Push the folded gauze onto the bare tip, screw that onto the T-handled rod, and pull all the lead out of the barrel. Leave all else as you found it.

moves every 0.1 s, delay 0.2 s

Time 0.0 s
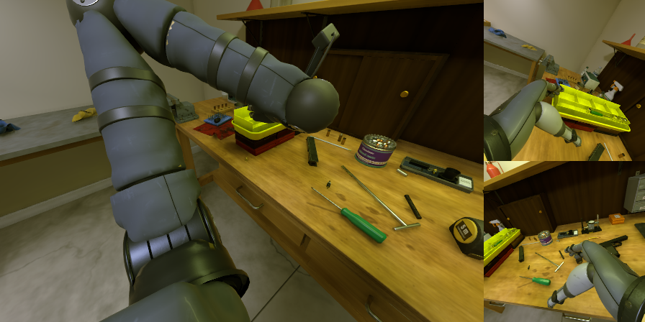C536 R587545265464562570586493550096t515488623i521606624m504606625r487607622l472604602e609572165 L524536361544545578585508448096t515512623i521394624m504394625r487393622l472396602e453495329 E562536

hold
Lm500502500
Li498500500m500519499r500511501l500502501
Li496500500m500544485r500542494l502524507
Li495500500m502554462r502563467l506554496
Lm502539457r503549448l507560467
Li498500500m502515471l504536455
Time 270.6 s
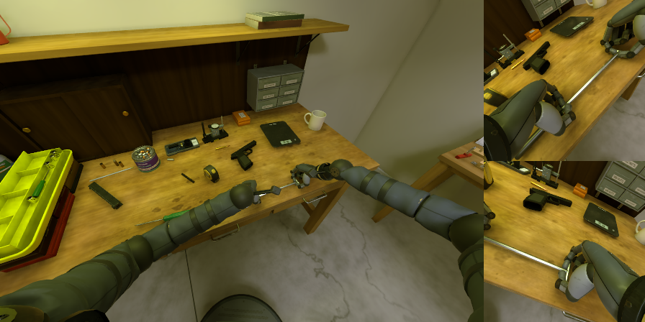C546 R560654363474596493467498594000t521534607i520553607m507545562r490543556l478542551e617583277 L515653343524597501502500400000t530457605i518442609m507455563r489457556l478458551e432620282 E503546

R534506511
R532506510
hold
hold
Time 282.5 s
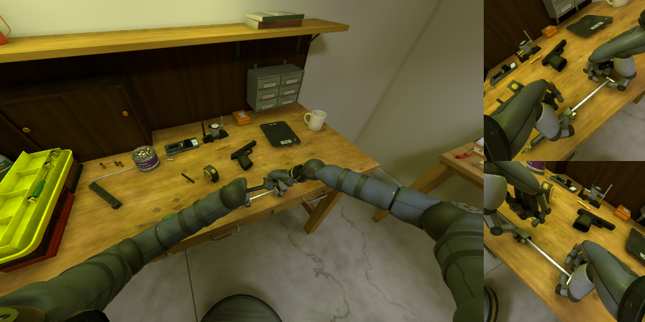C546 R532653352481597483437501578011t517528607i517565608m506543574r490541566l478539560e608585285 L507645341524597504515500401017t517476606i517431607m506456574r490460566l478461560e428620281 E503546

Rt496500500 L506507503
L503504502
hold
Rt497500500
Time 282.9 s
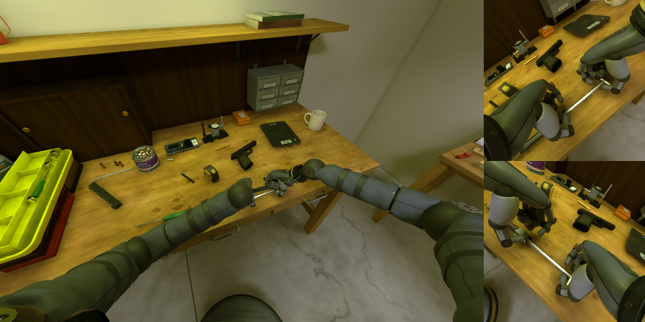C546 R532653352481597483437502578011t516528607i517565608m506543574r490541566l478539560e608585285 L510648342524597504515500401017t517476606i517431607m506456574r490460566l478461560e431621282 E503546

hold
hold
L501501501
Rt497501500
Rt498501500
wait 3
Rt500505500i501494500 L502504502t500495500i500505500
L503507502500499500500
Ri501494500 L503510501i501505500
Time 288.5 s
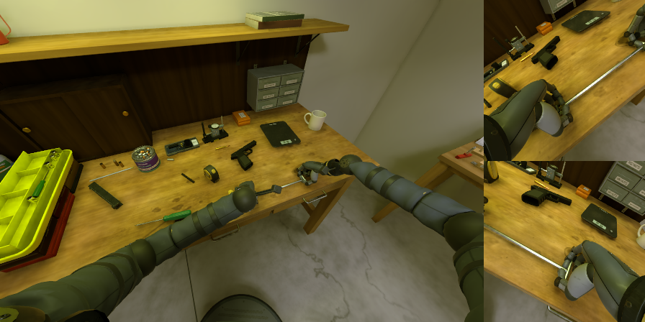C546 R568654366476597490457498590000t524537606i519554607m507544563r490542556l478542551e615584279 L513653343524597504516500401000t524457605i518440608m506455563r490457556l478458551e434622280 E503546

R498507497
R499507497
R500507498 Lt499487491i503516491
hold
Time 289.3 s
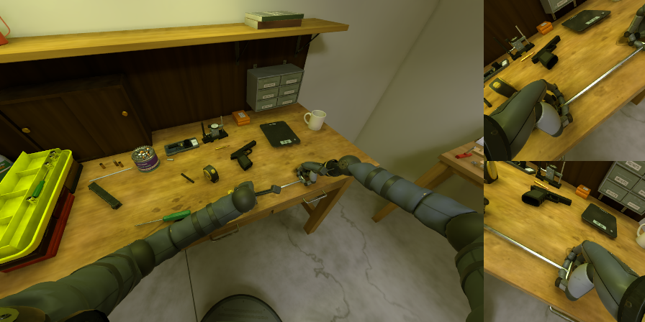C546 R567654366476597491458498591000t523537606i519554607m507544563r490543556l478542551e615584278 L512653343524597504517500401000t523458605i519440608m506455563r490457556l478458551e433622280 E503546

R498506498t500496501i500503500 L500502501t499503500i499497499
R497502497499500500500t500495501i500504501 L500501501t499504502i499496500
R497497498t497492501i498511501m500499505r500499504l500499503 L500499502t496516501i498488500m500501505r500502503l500501504
R500490500499501500500t495491502i498511502m500500506 L501493502t495518501i498487500m500500506l500501503
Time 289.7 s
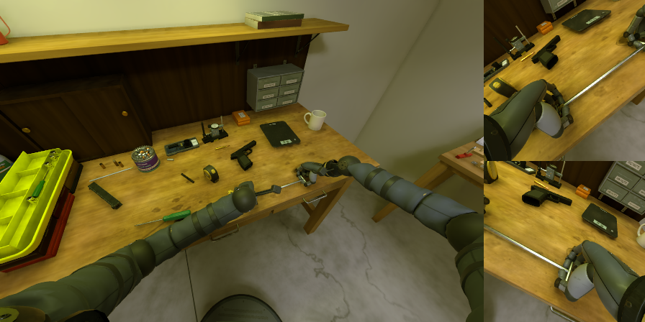C546 R566654365475597491459498591001t523534605i519556606m507544563r490542556l478542551e615584278 L512653343524597504517500401000t523461605i518437607m506455563r490457556l478458551e433622280 E503546

R504485502499502500500t495496501m500500506r500499507l501498506e505489500 L502487501t494517500i499490500m500500506r500502506l501502505
R512490504499503500500t498501500i500501500m500500506l501499503e504491501 L499482499500498500500t496507500i500501500m500500506r500500504l500500503
R517499506499503500500i500498500r500500504 L493482497500495500500t499499500m500501505r500500503l500500503e498497504
R515509506499503499500m500500503l500500502 L483487494500491500500i500504500r500500502l500500502e492499498
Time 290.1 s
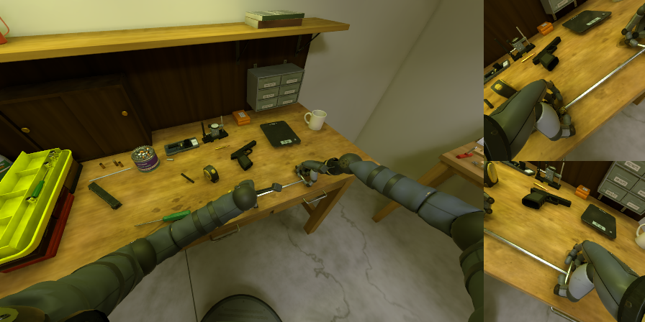C546 R567650365475596490460500592014t518526607i517568608m507544570r490540562l478540556e617581277 L512650343524597504517500401025t517480606i516425607m506455570r490459561l478460555e434621281 E503546

R510514505r500500502 L473495492500488500500t501497500i500502500r500500502
R505513502t499500500 L471503490499488500500m500500501r500500502l501500501
R501508501l500500502 L474507490499491500500r500500502l501500501
R500507500500500500500 L483509494500495500500
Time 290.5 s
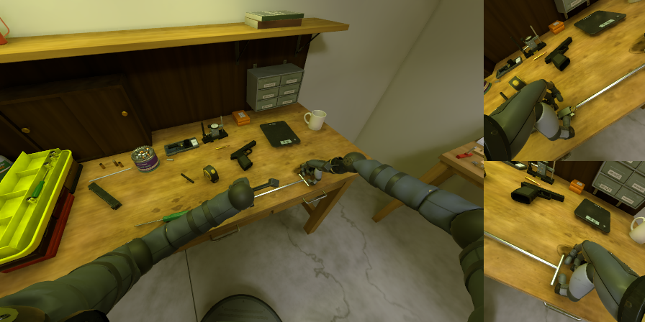C546 R573654367476596489463501593011t518528606i517565608m507544574r491540566l478539558e615582278 L504646340523597507531500405020t517477606i517429607m506456574r490459564l478460558e429622278 E503546

L491508497r500501501l500501501
Rt499501501 L497505500
hold
hold
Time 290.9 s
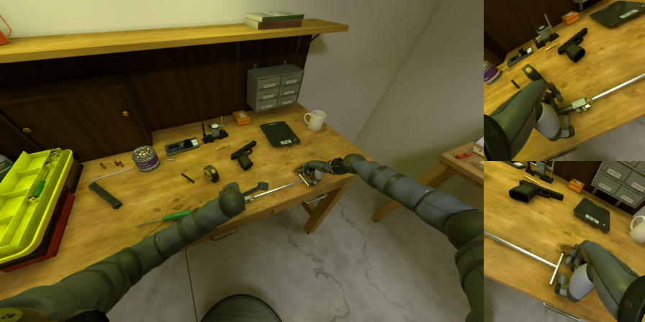C546 R573654368475596490463500593011t518528606i518565607m507544574r490540566l478539560e615583279 L498649338523597509537500407019t517477606i517429607m506456574r490460566l479461559e426624275 E503546

L501501502
Rt498500501i500501501
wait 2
R500506499 L501503502t500495500i500505500
R500506498 L501507502
R500506497500500500500t497500501 L501510502500501500500i500505500
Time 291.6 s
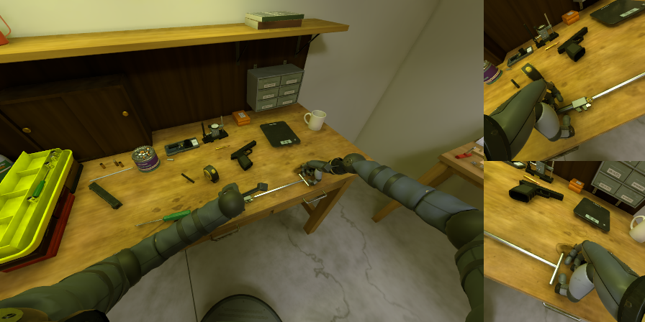C546 R573654368475596490463500593010t518529606i518565607m507544574r490540566l478539560e615583279 L498649338523597509537500407019t517477606i517429607m506456574r490460566l479461559e426623275 E503546

R500506496i499501501 L501511502i500505500
R500506497500500499500 L501509501t500499500i500505500
Rt498499502 L501506501t501498500i501505500
L501504501t501497500i501505500
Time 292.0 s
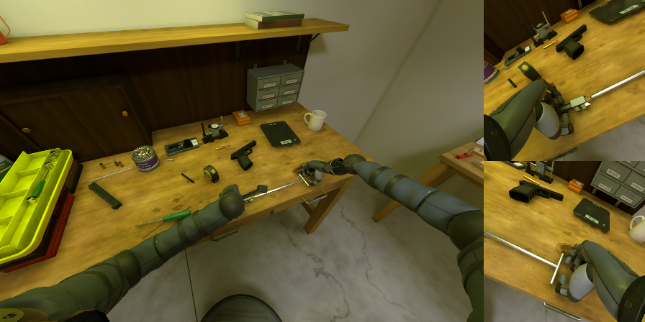C546 R573654367475596491464500593010t517530606i517566608m507544574r490540566l478539560e616582278 L498653339523597509536500407010t517472606i518436608m506456574r490460566l479461559e426624274 E503546

R500507498 Lt500496500i500503500
R499507498t499498502 Lt500496500i500499500
R497507497 Lt500496500
R493507496t499497502 Lt500497500
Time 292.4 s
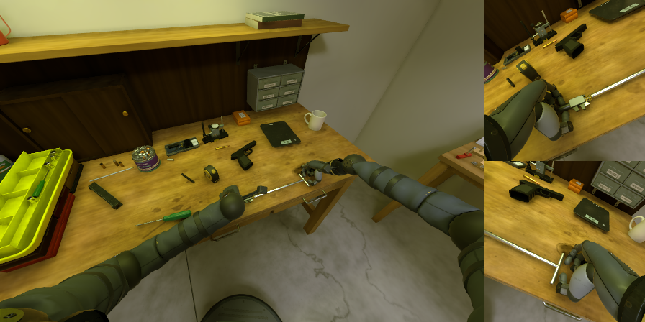C546 R573654367476597491464500593009t517530606i517566608m507544574r490540566l478539560e616582278 L498653339523597509536500407005t518468606i518440608m506457573r490460566l479461559e426624274 E503546

R488507494 Lt500499498i500504498m500500501
R485507493t502496503 Lt501493495i502511495m500500499r500499498l500499498
R484507492t502496503 Lt502487492i503515492m500500497r500500497l501500497
R484507492t503496503 Lt502485492i503515491m500500497r500500497l501499497
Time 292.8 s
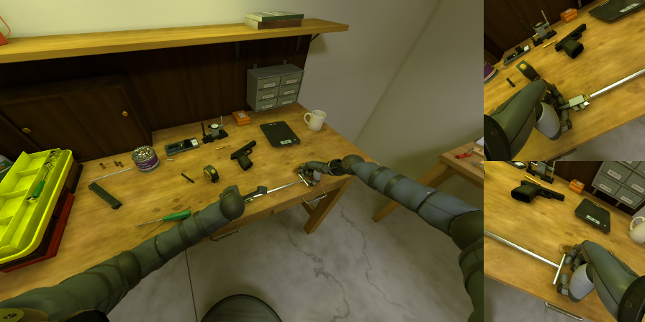C546 R570654366476597491464500593009t515530606i517565608m507544574r490540566l478539560e616582278 L498653339523597509536500407003t517466606i518440608m506457573r490460566l479461559e426624274 E503546

R484507492t503496503 Lt502484492m500500497r500500497l501499498
R483507492t503496503 Li501514492m500500497r500500497l500500498
R482507492t503496503 Lt502487494i502513494m500500497r500500497l500500498
R480507491 Lt503485493i503515493m500500497r500500497l500500498
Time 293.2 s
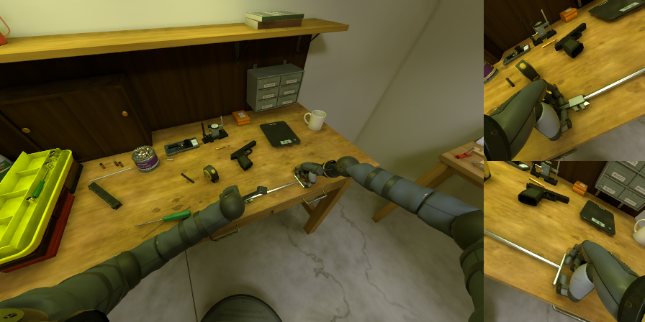C546 R565654364477597491464500593010t516529606i517566608m507544574r490540566l478539560e616582278 L498654339522597509536500407000t517465605i519442607m506456568r490460562l479460556e426624273 E503546

R478507491t504496503 Li503515492m500500497r500499497l500499498
R479507491 Lt504485492l500499498
R478507491t505496503 Lm500499498r499499498l500499498
R478507491 L505501501
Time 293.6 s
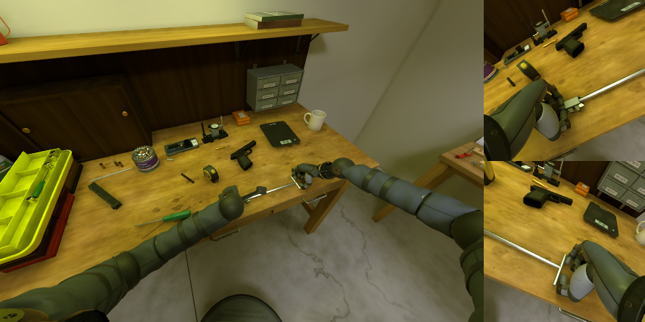C546 R561654363477597491465500594011t515529606i517565608m507544574r490540566l478539560e616582278 L497654339522597509537500407000t516465605i518442607m506456565r490459559l479460553e425624273 E503546

R479507491t506496503i500500501
R481507493 Lr500499499l500499499
Rt507497503
hold
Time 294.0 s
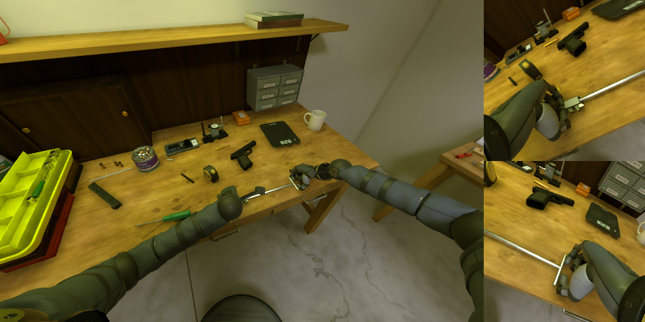C546 R559654362477597492466500594011t515529606i517565608m507544574r490540566l478539560e616582278 L496654338522597509537500407001t516464605i518442607m506455563r490459557l478459551e424624273 E503546

Rt508497503
R483507493e497501504
R480507492
R476507490t509497503 L509501501
R469507487 L508501500
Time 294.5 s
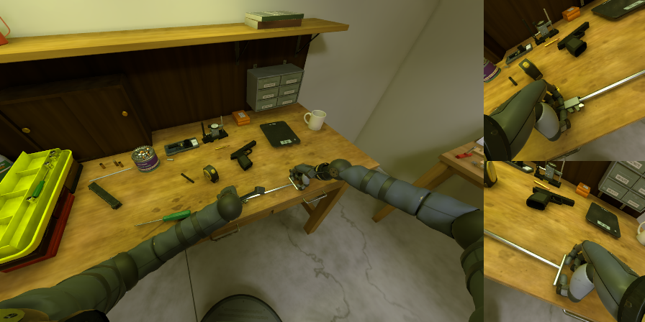C546 R558653361476597492466500594011t516528606i517565608m507544574r490540566l478539560e616581278 L495653338522597509537500407001t516464605i518442607m506455563r490458556l478458551e424624273 E503546

R463507485499497501500 L508501499
R461507483t510498503 L508501499
R460507482 L508501498
R460507482499498501500i500501500 L508501498e502498503
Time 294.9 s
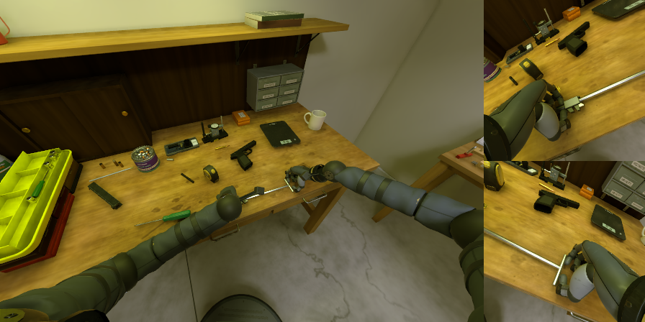C546 R552653359476597491465500594011t516528606i517565608m507544574r490540566l478539560e616581279 L495653338522597509537500407001t516464605i518442607m506455563r490458556l478458551e424624273 E503546

R461507483t510498502 L508501498
R465507484
R468507486499498502500
R470507487 L509501500
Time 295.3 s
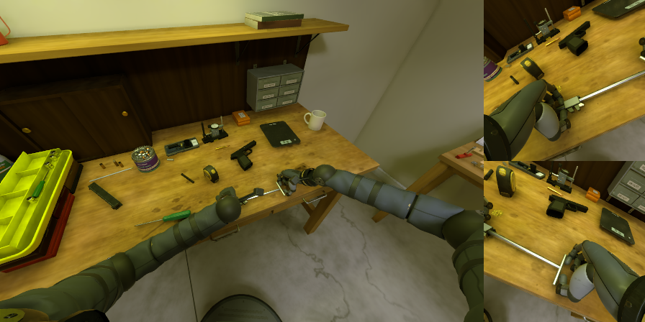C546 R542654354476597491465500593011t516529606i517565607m507544574r490540566l478539560e614584280 L495654337522597509537500407001t516464605i518441607m506455563r490458556l478458551e423624272 E503546

R472507488t510498502
R475507489i500500501
R484506493500499499500
Rt504499502
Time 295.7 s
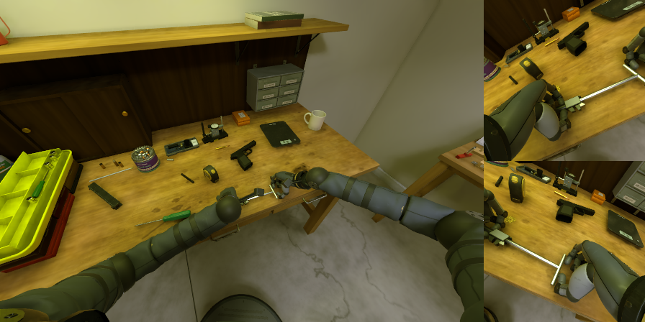C546 R533654351474596490463500593011t525528606i518565607m507544574r490540566l478539560e612586281 L497654337523597509536500407001t517465605i519442607m506455563r490458556l478458551e424624273 E503546

Rt501499501
Rt499499501i499502502
Rt497499501
Rt496500501
Rt495500500i499502502
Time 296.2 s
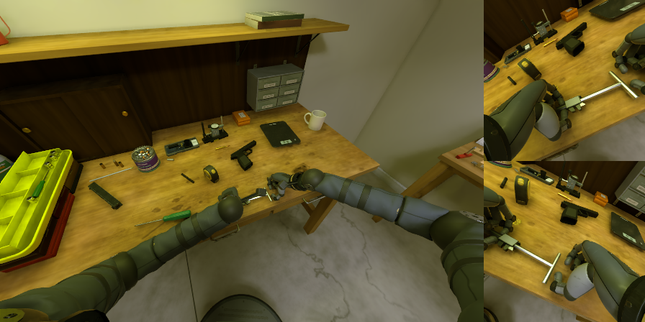C546 R532654351475596490463500593011t527528607i518564607m507544574r490540566l478539560e611587281 L497654337523597509536500407001t517465605i519442607m506455563r490458556l478458551e424624273 E503546

Rt494500500i499502502
Rt494500500
Rt493499500
Rt493499501i499503503
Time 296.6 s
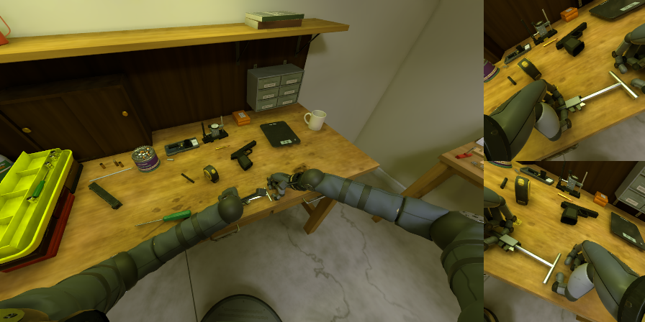C546 R532654351475596490463500593010t522529607i518564607m507544574r490540566l478539560e611587281 L497654337523597509536500407001t517465605i519442607m506455563r490458556l478458551e424624273 E503546

Rt494499501
Lt501489494i502512494r500499500
R502504499 Lt501496498i501504498
R504501500499499500500 Lt500501500i500499500r500501500
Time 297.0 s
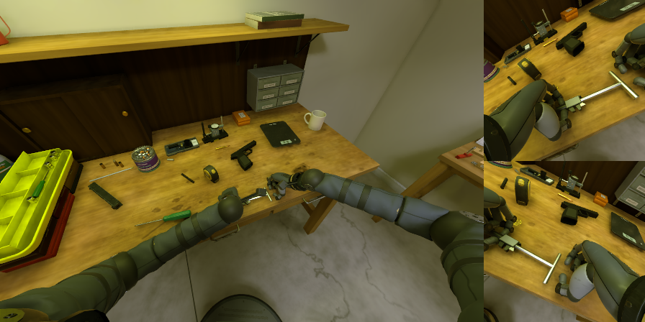C546 R532654351475596490463500593010t517529606i517565608m507544574r490540566l478539560e611587281 L497654337523597509536500407001t517465605i519442607m506455563r490458556l478458551e424624273 E503546

R504494500499497499500 Lt500502500i500498500r500501500
R501488499500495499500 Lt500503501i500497500
R490486495500489500500t502500499i500500499 Lt500504501i499496500
R480490491500485500500t503500499i500498498e495490511 L499499500t500508500i499489501m500501505r500500503l500502504
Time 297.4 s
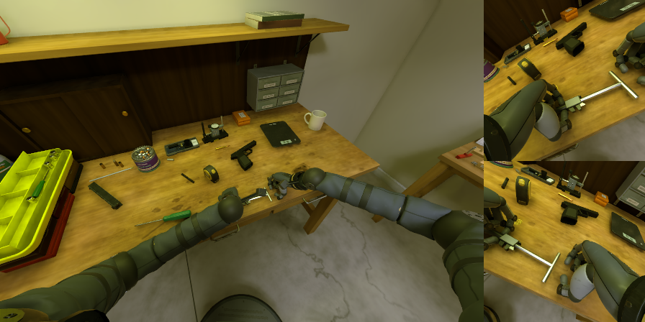C546 R533652350476596489460501592012t514528607i517567610m507544574r490540566l478539560e612585281 L497654337523597509536500407004t517467605i518440607m506455563r490458556l478458551e424624273 E503546

R475498489500484500500 L497495499t500511501i498489500m500502507r500501503l500501503
R476507489500486500500i500499499 L496490499i499493500m500501507r500501507l501502506
R484514492500491500500 L497485500500502500500t500502501i500499500m500500506l500500503
R493515497500496500500 L498481500500505501500i500502500l500500503
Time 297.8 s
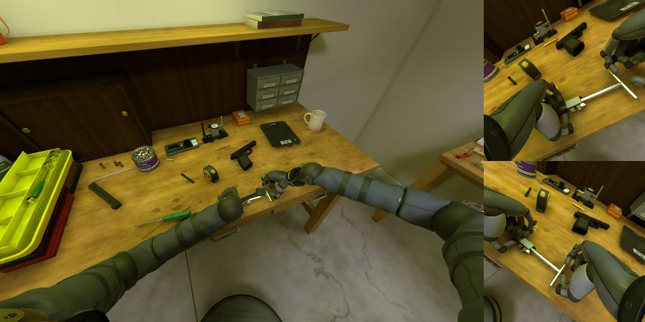C546 R525650346479597484442501582011t517528606i517566608m507544574r490540566l478539560e609583285 L496652336523597508536500407018t517476606i517429607m506457569r490459559l478459554e424624273 E503546

R503512501 L500483501500510501500t500498500r500500502l500500502
R511509503500501500500 L503488502500516500500m500500501r500500502
R518509505500503500500 L504494503500518500500
R522508506500504500500t496500501 L504498504500516500500r500500501l501500501
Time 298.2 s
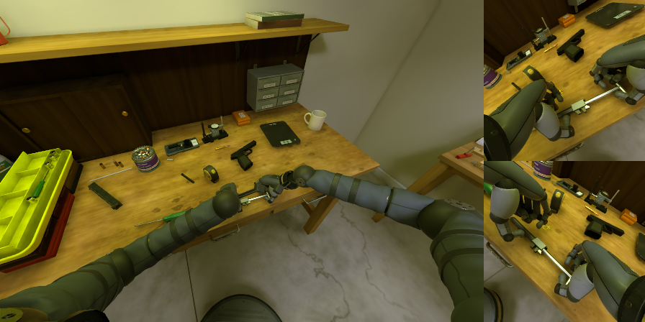C546 R522653345480597483438501578011t519528606i517566608m507544574r490540566l478539560e607585286 L496646336523597507529500404018t517477607i517430607m506457573r490459564l478460558e422622275 E503546

R523508506500505500500 L505500503500511500500
R522508505500504500500t494500501 L505501502l500501501
R518508503500503500500 L509501503l500501501
R513508502501502501500t493500500 L514500506e510500508
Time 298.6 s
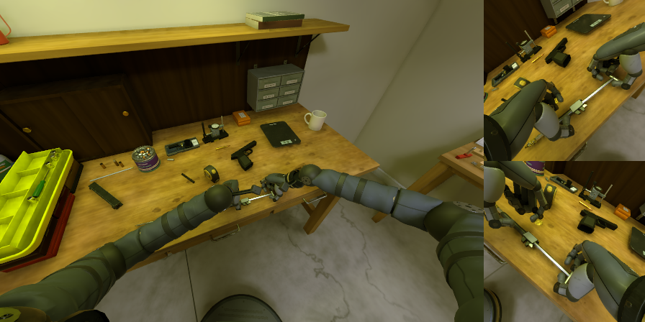C546 R529653348480597484442501581011t521529606i517566608m507544574r490540566l478539560e610584284 L498644337523597502507500400017t517476606i517430607m506457574r490459566l479460559e417619277 E503546

R508506501501501501500 L520501508
L523503508
L522507507500501500500
L517509507
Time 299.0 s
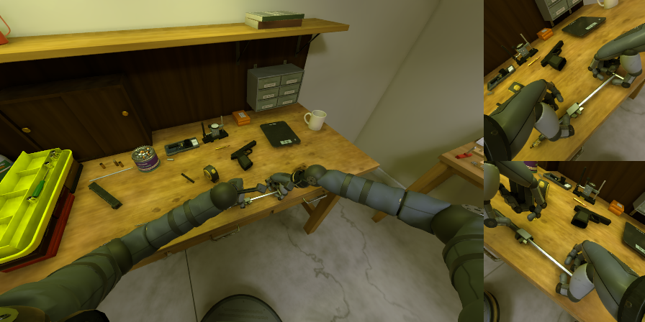C546 R533654349479597485445501583009t517530606i518565607m507544574r490540566l478539560e612584283 L504644339523597502506500400017t517476606i517430607m506457574r490459566l479461560e424619281 E503546

L511508505
Rt497498502 L507506503
Rt498498502 L503504501
Rt498497502
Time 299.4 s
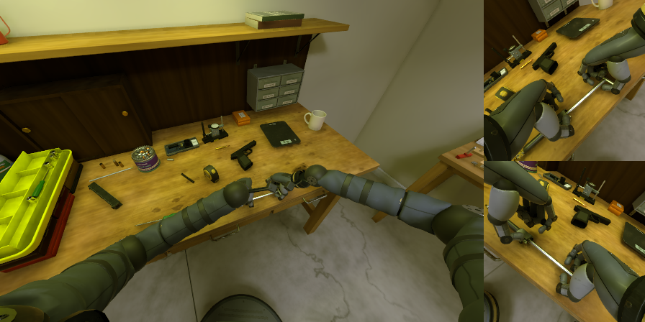C546 R533654349479597485445500583009t517530606i517565607m507544574r490540566l478539560e612584282 L510647341523597501505500400017t517476606i517430607m506457574r490459566l479461560e428620282 E503546

hold
Ri500500501
hold
Rt498496502
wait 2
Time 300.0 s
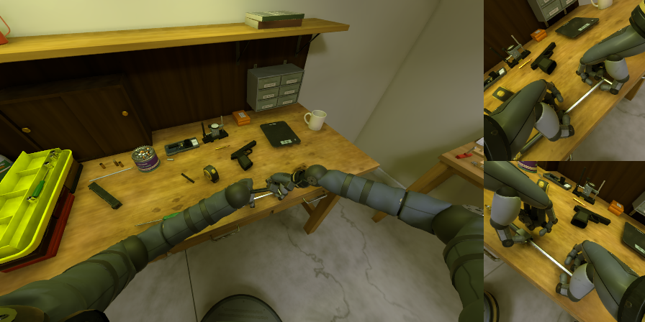C546 R533654349479597485445500583010t517529606i518565608m507544574r490540566l478539560e612584282 L511648341524597502505500400017t517476606i517430607m506457574r490459566l479461560e429620282 E503546

Rt500502501i500495500 L502504501500499500500t501495500i501505500
Rt500503500 L504507501499498500500
Ri501495500 L505510501499498499500i500505500
Rt500503500i501495500 L505511502t500498500i500505500
Rt500503500 L502509502500499500500
Rt500503501i500500501 L501505501t499498500i500505500
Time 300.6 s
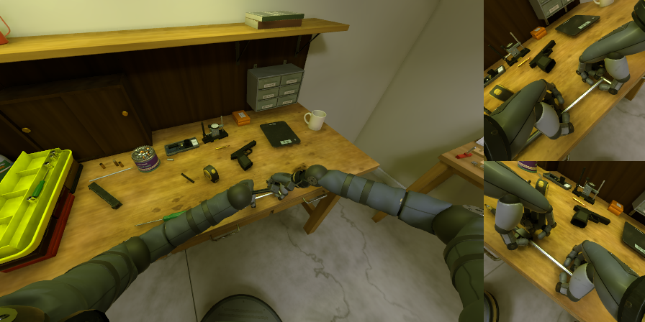C546 R533654349479597485445500583005t518532606i518560607m507544574r490540566l478539560e611584282 L512651342524597501507499400010t518471606i518436607m506457574r490459566l479461560e431621281 E503546

Rt499503501 Lt500497500i501505500
R502505499t499499500i499500500 Lt500497500i501505500
R504505501t500504498i501493497m500500499r500500499l501500499 Lt500496500i501505500
R507505502t500510494i502488493m500500497r500500497l501500497 Li499500500
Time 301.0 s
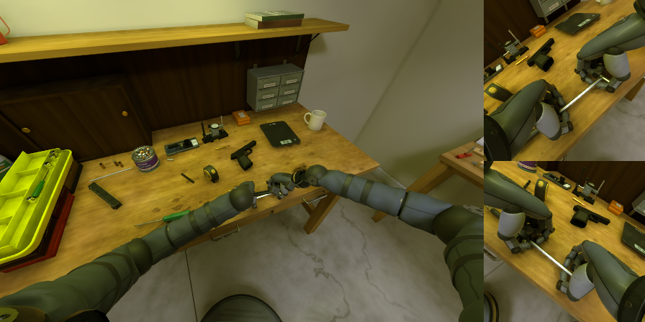C546 R534654349479597485445500583001t518535606i519558608m507544574r490540566l478539560e612584282 L513653342524597502508500400004t518468607i518442608m506457574r490459566l479461560e431621281 E503546

R510505503t501515492i503486492 L499502501t499496500i499499500
R514504504500500500500m500500497r500500497l500500497 L499504500t499498500
R518504505500501500500i503486493m500500497r499500497 L498505501t499496497i501507497m500500499r500500499l500500499
R521504508500503500500m500500497l500500498e505495498 L497506501t500490493i503513493m500500497r500500497l501500497
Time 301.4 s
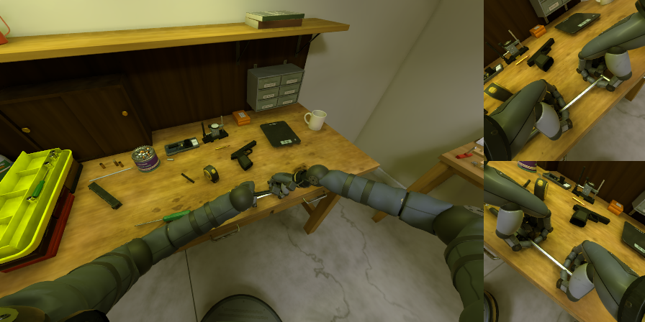C546 R535654350478597485444500583000t520537604i519555606m507544571r491540563l479540557e612584282 L513653342524597502508500400001t519465607i518442608m506457573r490459566l479461560e432621280 E503546

R526504511499504499500m500500497r500500497l501501498e506495496 Lt500485490i504517489m500500497
R532504514499506499500e506497495 L495505501t498487491m500500497r500500497l501499497
R535505516500507499500t496513492m500500497r500501497l500501498 Lt496487492i500517489m500500497r500500497
R537505516500508499500 L492504500m500500497r500500497l500500498
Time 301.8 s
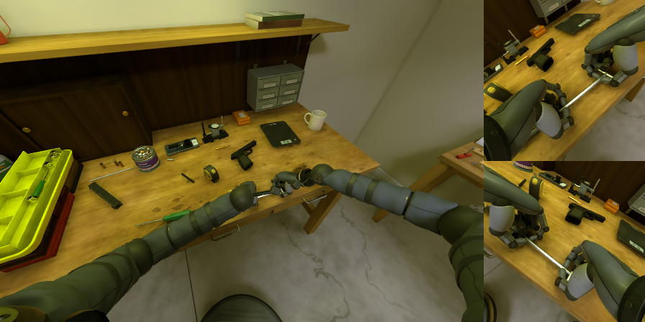C546 R540654352477596486447500584000t525537605i519554607m507544567r490540560l479540554e614582281 L514653342525597502508500400000t525461605i520444608m506457570r490460563l479461557e432621281 E503546

R541505518500508499500m500500497r500501498l500500498 Li503516491m500500497r500500497l500500498
R544505520500509499500
R546505520500510499500i503488491m500501498r500501499l500501499 Li503517489m500500497r500499497l500499498
R546505520500510499500
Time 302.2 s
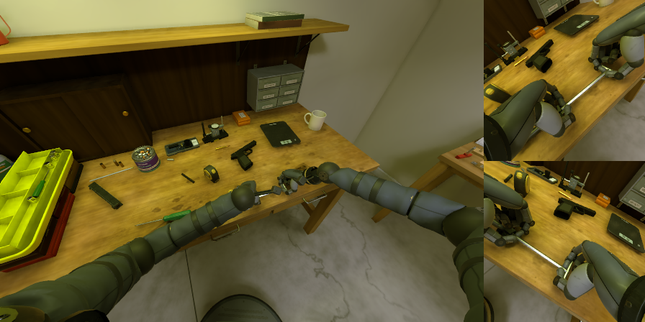C546 R548654356476596488453500588000t526537606i519554607m507544564r490541557l479541552e615582280 L515653343525597502508500400000t528459605i519443608m507457566r490460559l479460554e433621281 E503546

R545505519500510499500
R544505519499510499500r499501499 Lm500499499r499499499l500499498
R539505517499509499500
R534505514499508499500
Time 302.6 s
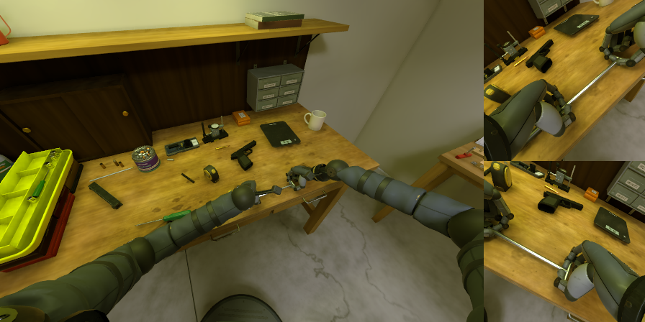C546 R557654361476596490460499591000t524535606i519553607m507545562r490542557l478542551e616582279 L514653343525597502508500400000t529459605i519443609m507457564r490459557l479459552e433621281 E503546

Lm500499500r500499499
L488506498
hold
hold
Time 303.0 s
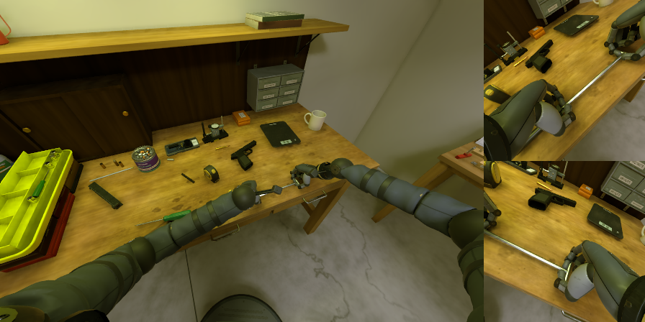C546 R560654363476596490462500592000t523534606i520553607m507545562r490543556l478542551e616582279 L515653343525597502508500400000t529458605i519442609m506455563r490458556l478459551e433621282 E503546

R527505509
R529505510
R532505512
R533505512
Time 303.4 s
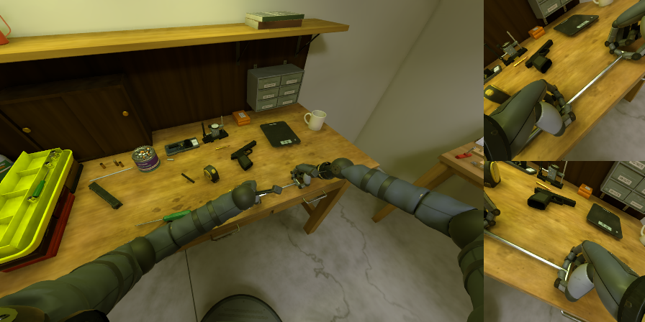C546 R561654363476596490462500592000t523534606i520553607m507545562r490543556l478542551e616582279 L515653343525597502507500400000t529458605i519442609m506455563r490457556l478459551e433621282 E503546

R531505511
R530505510
R526505509
R511505504499504501500
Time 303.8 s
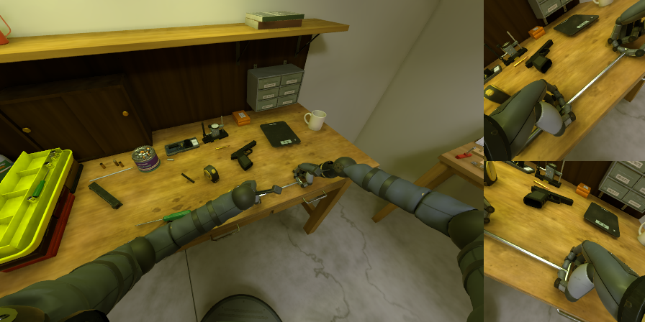C546 R566654365477597491463500593000t522535606i519553607m507545562r490543556l478542551e617582278 L513653343524597502508500400000t527459605i519444608m506455563r490457556l478459551e432621281 E503546

hold
hold
R507505502
R503505500
